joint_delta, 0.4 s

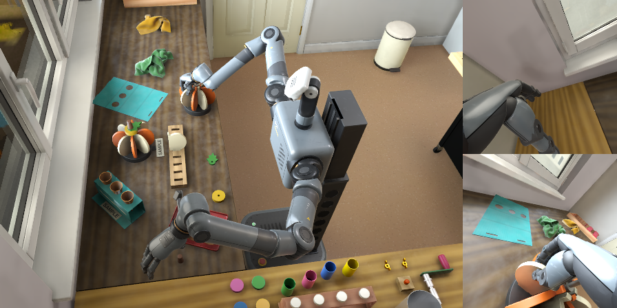R joints 66 119 -95 125 49 -56 105, 456 -557 132, 6 -1 -100, 48 -88 3, 4, tips 17 37 123, 25 58 124, 6 56 124, -14 42 57. L joints 77 87 -40 70 -106 90 -156, 603 452 426, 0 0 -100, -91 -42 0, 96, tips 17 13 122, 29 -106 123, 6 -107 125, -18 -107 121. Torso joints 612. Base. Camera 519 968 1541, -12 -61 -78, -99 16 3

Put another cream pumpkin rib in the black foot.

R500501500500500501499504t500498500i500503500m500501500r500499500
